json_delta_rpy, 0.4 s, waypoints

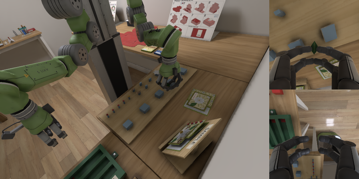R 300 -515 910, 0 4 -100, -100 -1 0, 22, tips 18 -19 131, 18 19 130, -18 19 131, -18 -19 130. L 454 -13 847, 2 -1 -100, 39 92 -1, 10, tips 18 13 130, 18 -13 131, -18 -6 131, -18 6 131. Base. Camera 731 -429 1312, -60 43 -67, 70 69 -18

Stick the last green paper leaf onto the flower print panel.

{"right": {"grip": 0.17, "thumb": {"thumb_x": 0.0, "thumb_y": -0.7, "thumb_z": 0.1}, "index": {"index_x": 0.0, "index_y": 0.1, "index_z": -0.1}, "middle": {"middle_x": 0.0, "middle_y": 0.0, "middle_z": -0.7}, "ring": {"ring_x": 0.0, "ring_y": 0.0, "ring_z": -0.1}}, "left": {"position": {"x": 73.6, "y": 35.6, "z": -1.1}, "rotation": {"roll": 0.0, "pitch": -0.5, "yaw": 39.0}, "grip": 0.00, "thumb": {"thumb_x": 0.0, "thumb_y": -2.4, "thumb_z": -1.3}, "index": {"index_x": 0.0, "index_y": 4.1, "index_z": -1.9}, "middle": {"middle_x": 0.0, "middle_y": 5.3, "middle_z": -2.7}, "ring": {"ring_x": 0.0, "ring_y": -4.2, "ring_z": -2.4}}, "base": {"forward": 0.1, "left": 0.1, "turn_left": 0.0}}
